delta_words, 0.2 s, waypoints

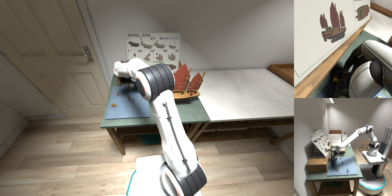R -53 605 718, -5 96 28, 97 -3 26, 9, tips 24 45 155, 25 89 157, 9 62 106, -14 57 94, -30 55 85. Base. Head -8 47. Camera 648, 0 73 68, 100 0 0

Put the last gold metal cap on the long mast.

R left 2 down 10 away 8 tipaway 0 close 1t500500500i500500500m499500500r500500500l500500499 B500500500
